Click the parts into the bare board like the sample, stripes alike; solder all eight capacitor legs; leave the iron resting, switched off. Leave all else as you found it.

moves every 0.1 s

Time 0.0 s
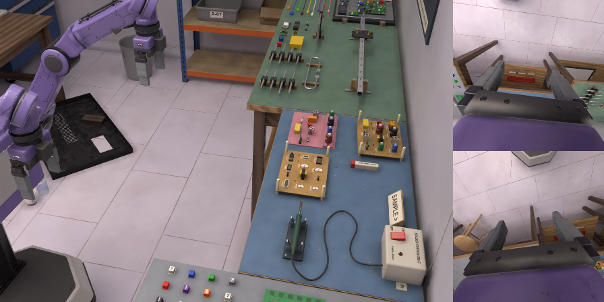C537 R389690473500600500531500595094e324666431 L447669567500600500531500595094e378660581

hold
R500498500 L500498500
R500494500e500494500 L500494500e500494500
R500488500e500488500 L500488500e500488500
R500481500e500480499 L500481500e500480500
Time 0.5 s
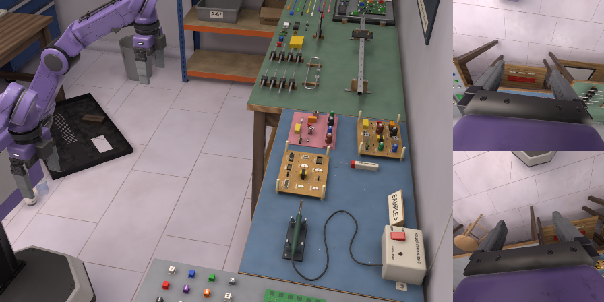C537 R390688473500600500531500595094e324664431 L447667567500600500531500595094e378658582

R499475500e500476500 L500474500e501476500
R500469500e499471502 L500469500e500473500
R500466500e499469504 L500465500e499472500
R500468500e500470502 L500468500e499472500
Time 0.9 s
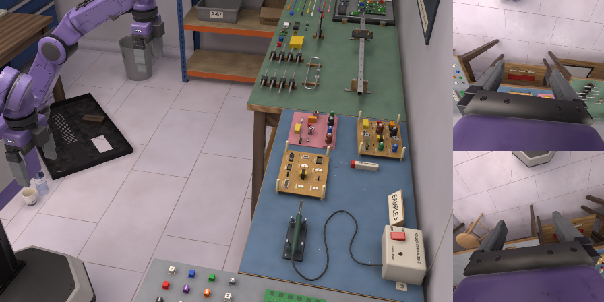C537 R390678473500600500531500595094e324654432 L447657567501600500531500595094e378649582

R499470500e500471501 L500469500e500472500
R500472500e500473500 L501471500e500472500
R500471500e500472501 L501470500e500472500
R500472500e500472500 L501470500e500472500
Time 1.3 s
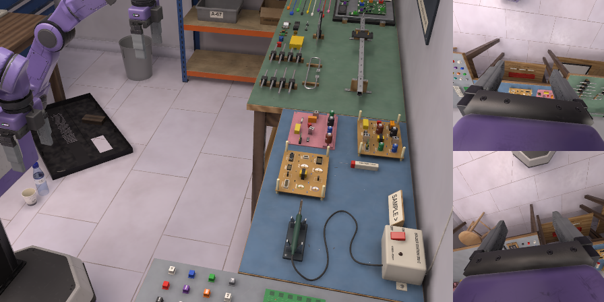C537 R389668473500600500531500595094e324644432 L447647567501600500531500595094e378639582

R500472500e500472500 L500471500e500472500
R500472500e500472500 L500470500e500472500
R500472500e500472500 L501470500e500472500
R500472500e500472500 L501470500e500472500
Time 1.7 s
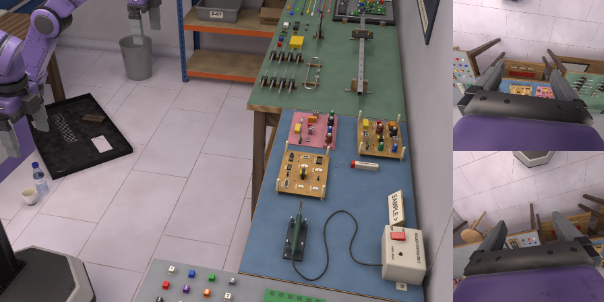C537 R390658473500600500531500595094e324634432 L447637567501600500531500595094e378629582

R500472500e500472500 L501471500e500472500
R500471500e500472500 L500471500e500472500
R500472500e500472500 L500471500e500472500
R499475500e500473498 L501474500e500473500
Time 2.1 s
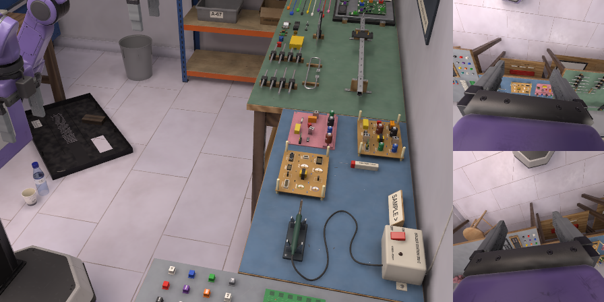C537 R390648473500600500531500595094e324624432 L447627567501600500531500595094e378619582

R499480500e500477497 L501479500e500475500
R500487500e501485497 L501486500e500482500
hold
hold
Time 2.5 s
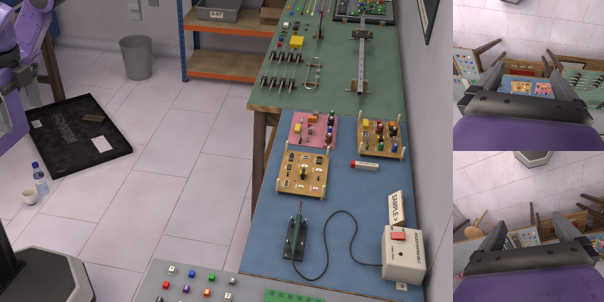C537 R389643473500600500531500595094e324618431 L447621567500600500531500595094e378612582

hold
hold
hold
B502500505
B506500515
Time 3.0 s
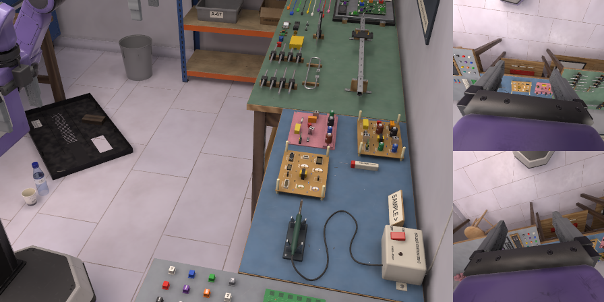C537 R390643474500600500531500595094e324618431 L447621567500600500531500595094e378612582

B512500530
R502500501 L502501501 B517501545
R503500502 L502502502 B522501557
L501501503 B526502566
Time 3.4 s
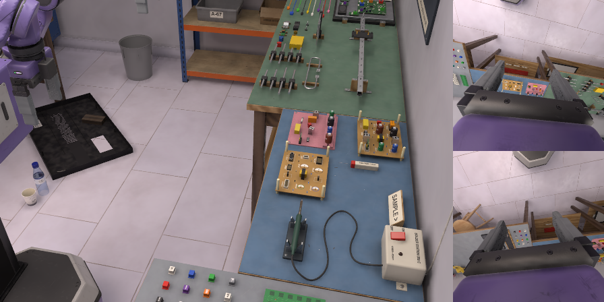C537 R402643482500600500520500598094e342618432 L449621582500600500520500598094e379612588

B529502573
R500500501 B530502578
B531502578
B530502577
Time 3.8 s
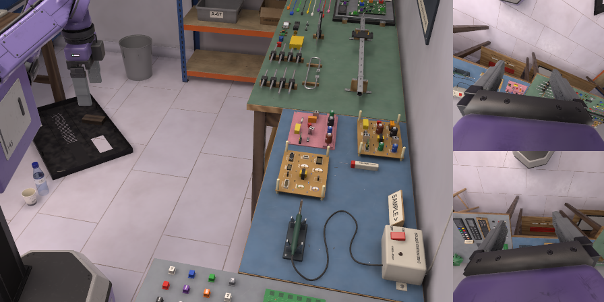C537 R424643502500600500498500600094e376618440 L448621609500600500498500600094e377612600

L499500501 B529502573
B526502565
B522501555
R499499499 L499499499 B517501543
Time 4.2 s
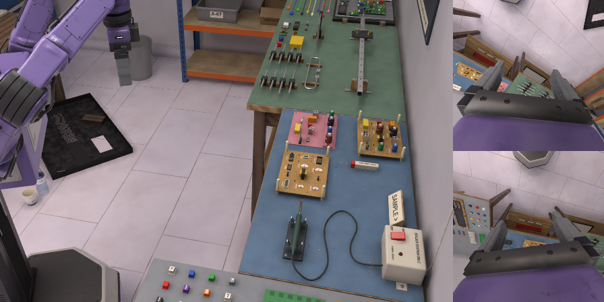C537 R439643523500600500479500598094e403618453 L442621633500600500480500598094e374611611

B512501530
L499499497 B506500516
R499499497 L500499497 B505500503
L500499497 B511500497
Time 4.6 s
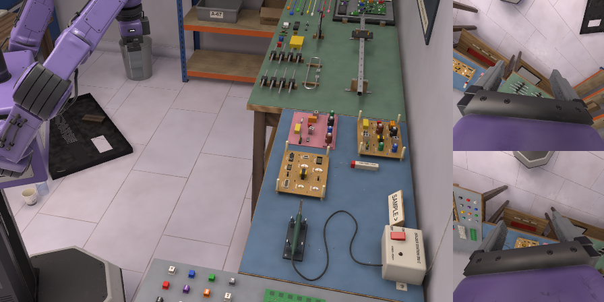C537 R443643530500600500474500597094e411618458 L439621640500600500474500597094e374612614

B522500495
B533500494
B544500492
R504502502 B553500491
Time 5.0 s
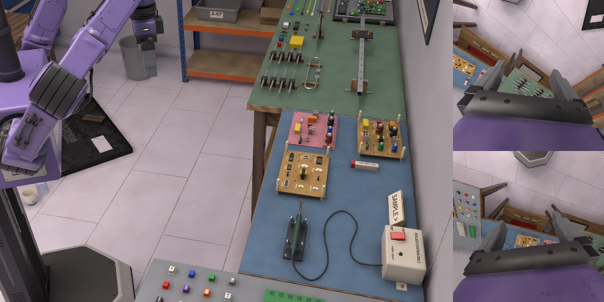C537 R454642531500600500475500597094e422618460 L452621641501600500475500597094e387612616

B560500489
B565500488
B569499487
B572499487
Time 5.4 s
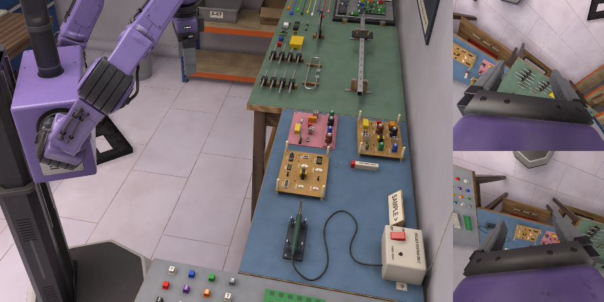C537 R479642534500600500478500598094e444618464 L481621644500600500478500598094e414612621

B573499488
B571499490
B568499489
B563500490
